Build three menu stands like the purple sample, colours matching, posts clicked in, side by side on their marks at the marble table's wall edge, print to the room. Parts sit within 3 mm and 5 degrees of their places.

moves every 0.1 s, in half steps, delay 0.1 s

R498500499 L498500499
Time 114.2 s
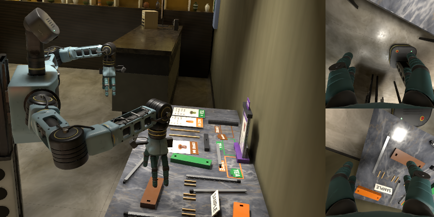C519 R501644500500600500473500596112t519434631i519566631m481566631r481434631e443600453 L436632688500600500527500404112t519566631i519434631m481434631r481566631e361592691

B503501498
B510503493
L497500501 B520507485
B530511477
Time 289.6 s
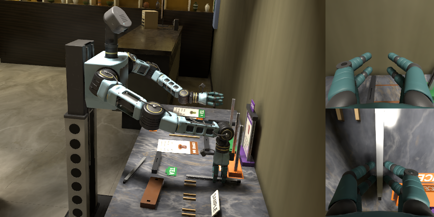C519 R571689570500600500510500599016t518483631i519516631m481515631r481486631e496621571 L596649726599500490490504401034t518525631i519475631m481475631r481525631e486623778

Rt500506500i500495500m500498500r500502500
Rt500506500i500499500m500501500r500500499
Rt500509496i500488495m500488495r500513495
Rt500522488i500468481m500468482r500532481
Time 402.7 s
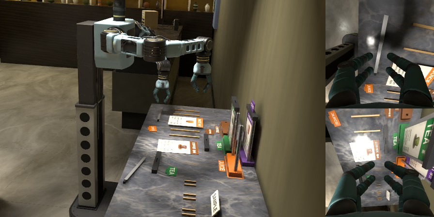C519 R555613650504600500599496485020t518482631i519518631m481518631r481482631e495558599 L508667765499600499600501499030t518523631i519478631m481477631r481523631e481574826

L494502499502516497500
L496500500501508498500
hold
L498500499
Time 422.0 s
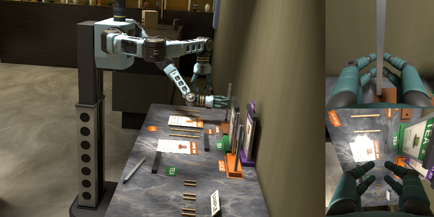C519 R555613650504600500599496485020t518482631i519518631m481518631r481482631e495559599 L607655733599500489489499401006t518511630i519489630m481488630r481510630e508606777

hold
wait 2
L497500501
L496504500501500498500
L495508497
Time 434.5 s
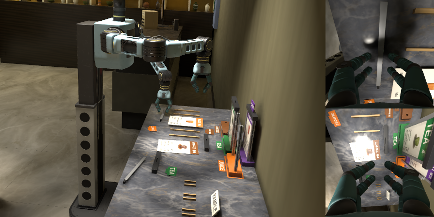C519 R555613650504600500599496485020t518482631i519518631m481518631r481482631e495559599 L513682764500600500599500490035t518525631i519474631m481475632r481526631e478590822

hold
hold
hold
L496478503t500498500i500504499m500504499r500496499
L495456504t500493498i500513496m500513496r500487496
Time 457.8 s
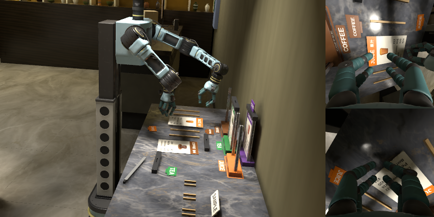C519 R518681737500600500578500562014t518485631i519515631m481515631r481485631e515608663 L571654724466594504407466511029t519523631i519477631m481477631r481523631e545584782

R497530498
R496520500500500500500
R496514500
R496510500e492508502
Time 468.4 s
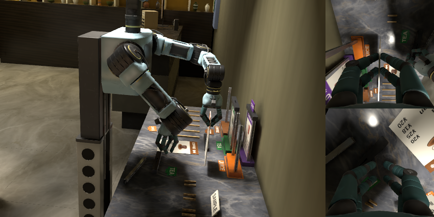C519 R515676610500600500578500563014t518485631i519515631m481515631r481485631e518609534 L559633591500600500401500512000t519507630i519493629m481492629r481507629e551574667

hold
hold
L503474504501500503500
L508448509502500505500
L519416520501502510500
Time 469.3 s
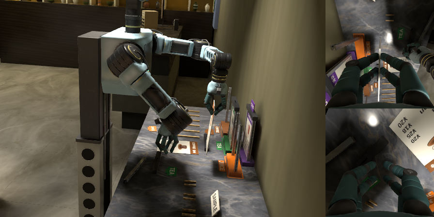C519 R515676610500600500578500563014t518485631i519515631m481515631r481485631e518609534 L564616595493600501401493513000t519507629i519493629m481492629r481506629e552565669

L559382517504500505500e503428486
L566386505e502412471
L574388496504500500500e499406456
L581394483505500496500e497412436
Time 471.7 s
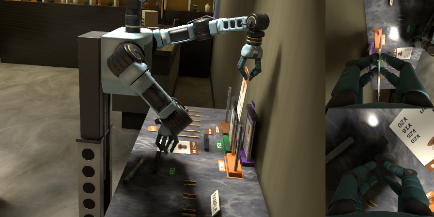C519 R515676609500600500578500563014t518485631i519515631m481515631r481485631e518609534 L593580592497600507401496512000t519507629i519493629m481492629r481506629e550540649

L497500510499500493500
L497500514499500490500
L497500517500500491500
hold
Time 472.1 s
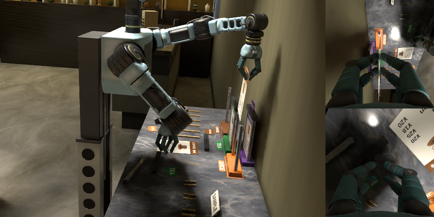C519 R515676609500600500578500563014t518485631i519515631m481515631r481485631e518609534 L593580593501600506401500512000t519507629i519493629m481492629r481506629e550540652

hold
hold
hold
hold
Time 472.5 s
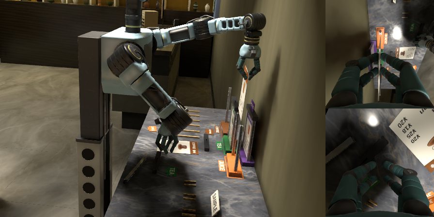C519 R515676609500600500578500563014t518485631i519515631m481515631r481485631e518609534 L593580594502600506401501512000t519507629i519493629m481492629r481506629e550540653

hold
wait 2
Lt500491496i500507498m500507497
hold
L497500498499500497500
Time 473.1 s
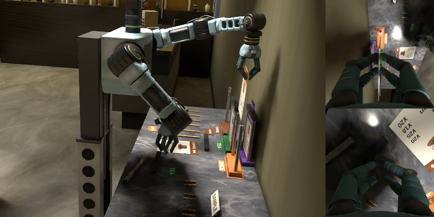C519 R515676609500600500578500563014t518485631i519515631m481515631r481485631e518609534 L593580594502600506401501512000t519506629i519492630m481492629r481506629e550540653

L496504495t500492496i500509496m500508497
L497506494
L495508493
L496506491
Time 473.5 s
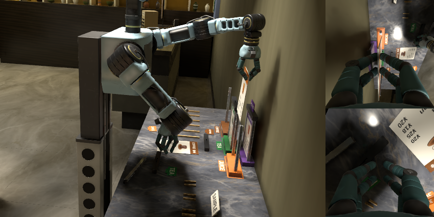C519 R515676609500600500578500563014t518485631i519515631m481515631r481485631e518609534 L593581594503600506401502512000t519506629i519492630m481492629r481506629e551540653

L496506491
L497508494
L497512498
L496514500
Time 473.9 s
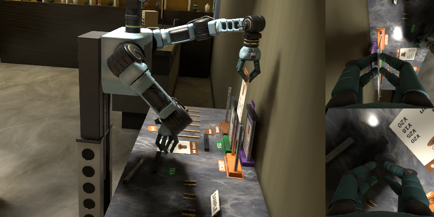C519 R515676609500600500578500563014t518485631i519515631m481515631r481485631e518609534 L593582592503600506401502512000t519506629i519492630m481492629r481506629e551541653

L497514501
L497512498
L497498501
hold
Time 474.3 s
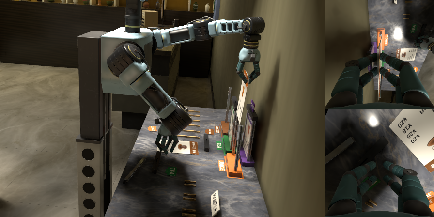C519 R514676610500600500578500563014t518485631i519515631m481515631r481485631e518609534 L593583593503600506401503512000t519505629i519491630m481491629r481506629e551541653

hold
L498498499
hold
hold
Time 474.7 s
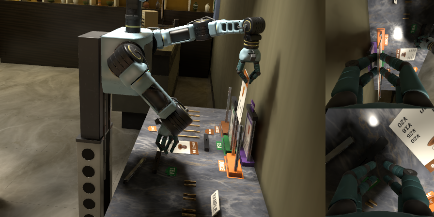C519 R515676609500600500578500563014t518485631i519515631m481515631r481485631e518609534 L593583593503600506401502512000t519505629i519491630m481491629r481506629e551541653

L496490500
L497484501
L498482503t500494497i500511496m500509496r500489494
L496484507
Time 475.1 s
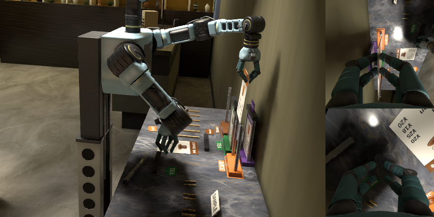C519 R515676609500600500578500563014t518485631i519515631m481515631r481485631e518609534 L593582593503600506401502512000t519505629i519491630m481491629r481506629e551541653

L497486510
L496488511
hold
L497494505
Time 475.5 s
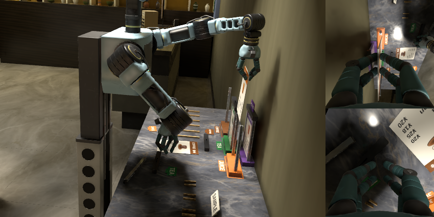C519 R515676609500600500578500563014t518485631i519515631m481515631r481485631e518609534 L593580594503600506401502512000t519506629i519492630m481491629r481506629e550540654

hold
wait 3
L497500501500502500500
hold
hold
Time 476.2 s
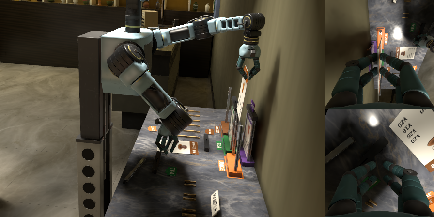C519 R515676609500600500578500563014t518485631i519515631m481515631r481485631e518609534 L593580595503600506401502513000t519506629i519492630m481491629r481506629e550540654

hold
L497500498501500494500
L496500500501502489500
hold
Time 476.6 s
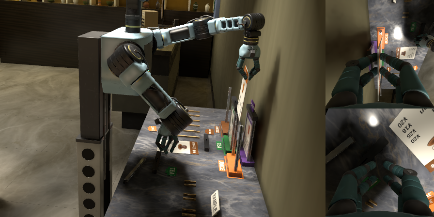C519 R515676609500600500578500563014t518485631i519515631m481515631r481485631e518609534 L593580594505600506401504513000t519506629i519492630m481491629r481506629e550540655

hold
hold
hold
Li500511494r500490495
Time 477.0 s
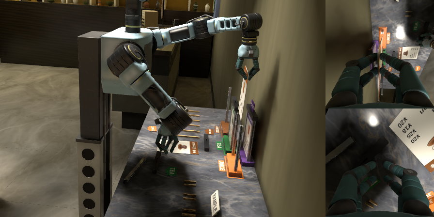C519 R515676609500600500578500563014t518485631i519515631m481515631r481485631e518609534 L593580595508600506401507514000t519506629i519492630m481491629r481506629e550540656

hold
hold
hold
hold
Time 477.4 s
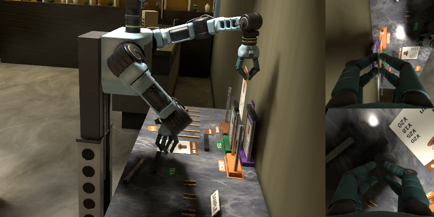C519 R515676609500600500578500563014t518485631i519515631m481515631r481485631e518609534 L593580595508600506401507514000t519506629i519492630m481491629r481506629e550540656

hold
hold
hold
L497502496
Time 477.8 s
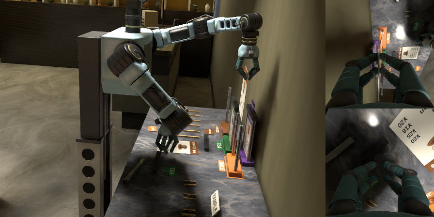C519 R515676609500600500578500563014t518485631i519515631m481515631r481485631e518609534 L593580595508600506401507514000t519506629i519492630m481491629r481506629e550540656

L498504495
L498508492502500501500
L498508492
L499508490
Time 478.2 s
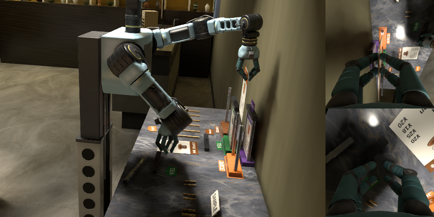C519 R515676609500600500578500563014t518485631i519515631m481515631r481485631e518609534 L593581594507600507401506514000t519506629i519492630m481491629r481506629e551540655

L498508492
L497510494
L497512496
L497514498
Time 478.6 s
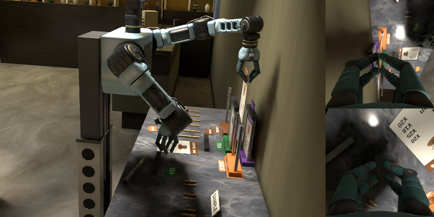C519 R515676609500600500578500563014t518485631i519515631m481515631r481485631e518609534 L593583592507600507401506514000t519506629i519492630m481491629r481506629e551541654

L498514499
L497512498
L497508496
L497506496
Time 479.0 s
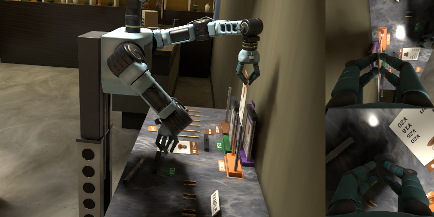C519 R515676609500600500578500563014t518485631i519515631m481515631r481485631e518609534 L593585592507599507401506514000t519506629i519492630m481491629r481506629e551542654

L497506501
L498508503497500501500
L497508505
L498508508496500500500
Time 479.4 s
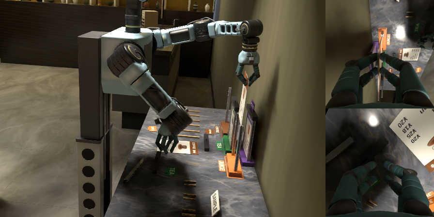C519 R515676609500600500578500563014t518485631i519515631m481515631r481485631e518609534 L593586592507600506401506514000t519506629i519492630m481491629r481506629e551542654

L497508510496500500500m500510495
L499508511495498502500
L499508511495500502500
L499508511495500502500
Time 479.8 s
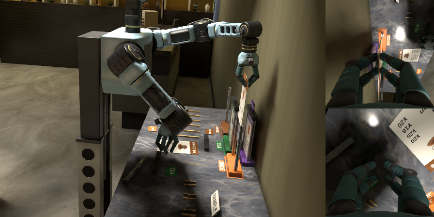C519 R515676609500600500578500563014t518485631i519515631m481515631r481485631e518609534 L594588594506600504401506513000t519506629i519492630m481492629r481506629e551544657

L499506511496500500500
L498504508496500500500
L497502505
hold
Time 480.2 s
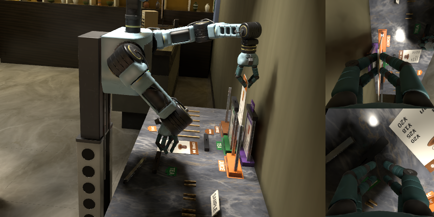C519 R515676609500600500578500563014t518485631i519515631m481515631r481485631e518609534 L594589595506600501401506513000t519506629i519492630m481492629r481506629e552544660

hold
hold
L498506499
L498514499
L497520501
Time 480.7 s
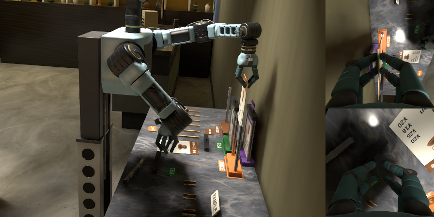C519 R515676609500600500578500563014t518485631i519515631m481515631r481485631e518609534 L594590595506600501401506513000t519506629i519492630m481492629r481506629e552545660

L496526500
L496546500t500494498
L497570501
L497590501
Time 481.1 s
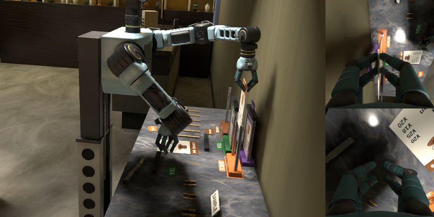C519 R515676609500600500578500563014t518485631i519515631m481515631r481485631e518609534 L594596595506600501401506513000t519506629i519492630m481492629r481506629e552548661

L497600501
L497604501
L498604499
L497602498
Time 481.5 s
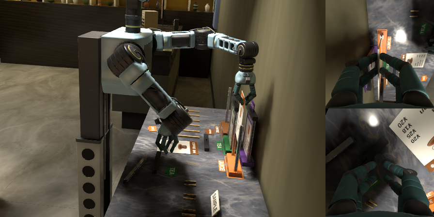C519 R515676609500600500578500563014t518485631i519515631m481515631r481485631e518609534 L594612595506600501401506513000t519506629i519492630m481492629r481506629e553555662

L497602498
L497602501
L497602501
L497588501
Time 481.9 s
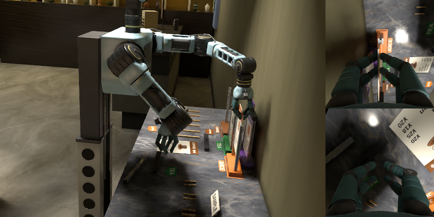C519 R515676609500600500578500563014t518485631i519515631m481515631r481485631e518609534 L594628595506600501401506513000t519506630i519492630m481492629r481506629e553562661

L497572501
L498548499
L498532499
hold
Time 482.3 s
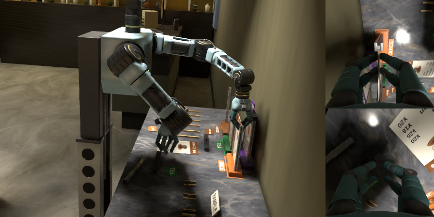C519 R515676609500600500578500563014t518485631i519515631m481515631r481485631e518609534 L594638595506600501401506513000t519506630i519492630m481492629r481506629e553567660

hold
hold
hold
Lt500495498i500509497m500507498r500492497
Lt500498499i500503499m500502499r500497499
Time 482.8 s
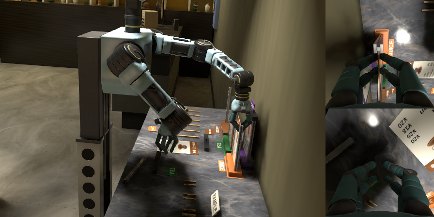C519 R515676610500600500578500563014t518485631i519515631m481515631r481485631e518609534 L594639595506600501401506513000t519506629i519492630m481492629r481506629e553567660

Lt500501500i500499500m500499500r500501500
Lt500503500i500497500m500497500r500503500
Lt500505500i500495500m500495500r500505500
Lt500510500i500492500m500491501r500508500
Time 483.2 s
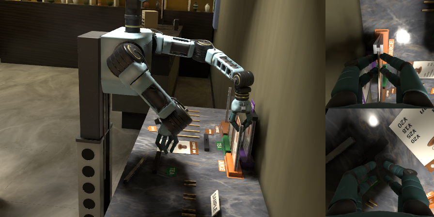C519 R515676609500600500578500563014t518485631i519515631m481515631r481485631e518609534 L594639595506600501401506513004t519509630i519489630m481489629r481510630e553567660

Lt500510501i500494501m500494502r500509501
L497498501t500506501i500496501m500496502r500506501
L497496501i500498501m500498501r500503501
L497490501
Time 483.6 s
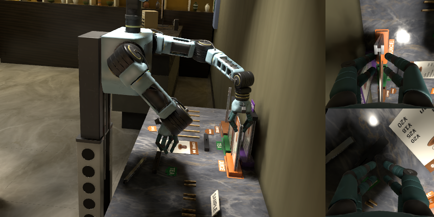C519 R515676609500600500578500563014t518485631i519515631m481515631r481485631e518609534 L594639595506600501401506513019t519518631i519483631m481483631r481517630e553567660

L496480500i500499500
L496468500i500499500
L496460500
L496456500
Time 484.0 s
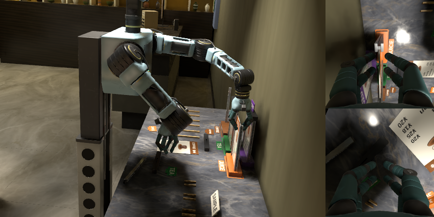C519 R515676609500600500578500563014t518485631i519515631m481515631r481485631e518609534 L593635595506600501401506513020t519518631i519482631m481483631r481518631e553566660

L496454500
L496464500
L496474500
hold
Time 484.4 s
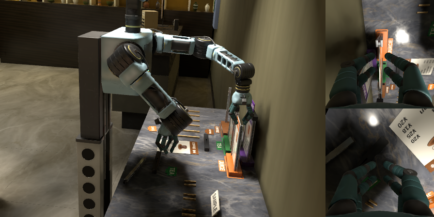C519 R515676609500600500578500563014t518485631i519515631m481515631r481485631e518609534 L593630595506600501401506513020t519518631i519482631m481483631r481518631e553563661

hold
hold
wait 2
L498486495494500503500t500503500i500497500m500496500r500503500
L498472487490500506500
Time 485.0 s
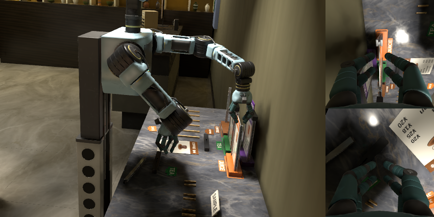C519 R515676609500600500578500563014t518485631i519515631m481515631r481485631e518609534 L593629595506600501401506513020t519518631i519482631m481482631r481518631e553563661

L498466476492498507500
L496468466498498508500
L494476467503498506500
L495486472506500506500
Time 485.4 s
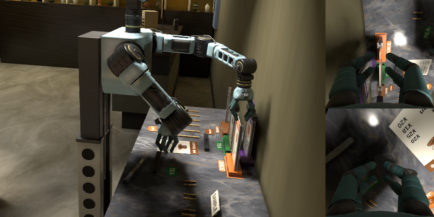C519 R515676610500600500578500563014t518485631i519515631m481515631r481485631e518609534 L593624592502600497401503512025t519521631i519479631m481479631r481521631e553561658

L495492484
L496496491503500502500
hold
hold
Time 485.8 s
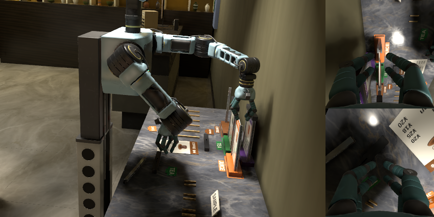C519 R515676609500600500578500563014t518485631i519515631m481515631r481485631e518609534 L592623589500600500401500512026t519521631i519479631m481479631r481521631e553561655

hold
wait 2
L500510500
L500522500
L500534500500498500500
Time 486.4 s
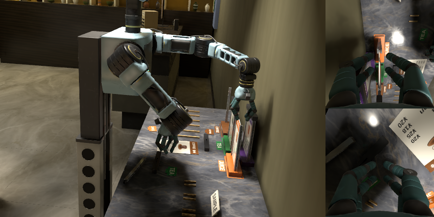C519 R515676609500600500578500563014t518485631i519515631m481515631r481485631e518609534 L593624589500600500401500512026t519521631i519479631m481479631r481521631e553562654

L498538499
L498536499
L498532499
L498532499
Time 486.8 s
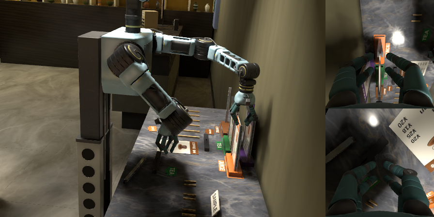C519 R515676609500600500578500563014t518485631i519515631m481515631r481485631e518609534 L593630589500600500401500511026t519521631i519479631m481479631r481521631e553564654

L498530499
L498522499
hold
hold
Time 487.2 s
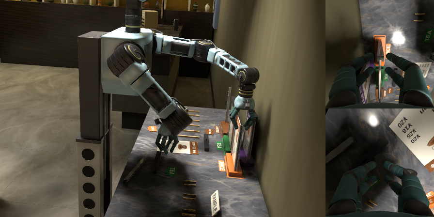C519 R515676609500600500578500563014t518485631i519515631m481515631r481485631e518609534 L593634589500600500401500511026t519521631i519479631m481479631r481521631e553566653

Lt500495500i500505500m500505500r500495500
Lt500490500m500510500r500490500
Lr500496500
Lt500496500i500505500m500504500r500496500
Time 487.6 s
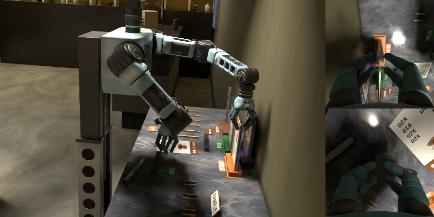C519 R515676609500600500578500563014t518485631i519515631m481515631r481485631e518609534 L593634589500600500401500511014t519514631i519483631m481486631r481514631e553566653

L497498501t500502500i500505500m500503500r500497500
Lt500501500i500502500m500499500r500499500
Lt500491497i500510496m500511496r500489496
Lt500482493i500521489m500522489r500479489
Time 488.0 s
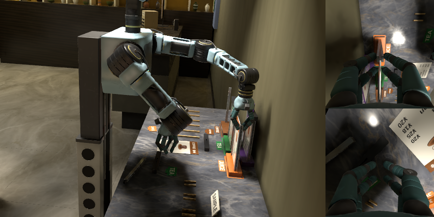C519 R515676609500600500578500563014t518485631i519515631m481515631r481485631e518609534 L593634589500600500401500511011t519514631i519487631m481489630r481512630e553566653

Lt500478489i500528483m500529483r500472483
L499496502i500528483m500522486r500478486
L498494503t500482491i500527484m500520488r500480488
L499494506i500526485
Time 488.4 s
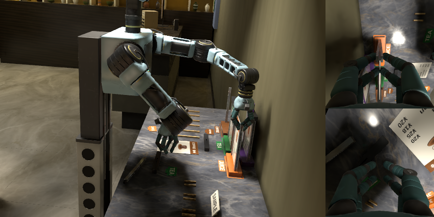C519 R515676609500600500578500563014t518485631i519515631m481515631r481485631e518609534 L593634589500600500401500511008t519511630i519488630m481494628r481507628e553566653

L499492506
hold
L500494500
hold
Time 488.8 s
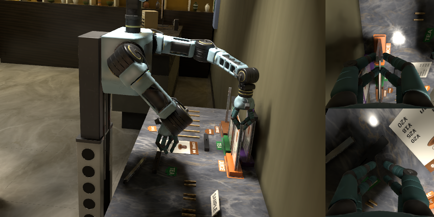C519 R515676609500600500578500563014t518485631i519515631m481515631r481485631e518609534 L593634590500600500401500511008t519511630i519488630m481494628r481507628e553566654

hold
L499498497
L497500496
L497500494
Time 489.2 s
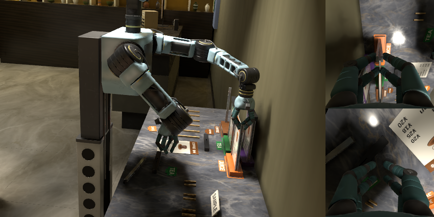C519 R515676609500600500578500563014t518485631i519515631m481515631r481485631e518609534 L594634589500600500401500511008t519511630i519488630m481494628r481507628e553566653

L497502494
hold
Lt500487494i500521489m500515492r500485492
Lt500495498i500507497m500505498r500495498
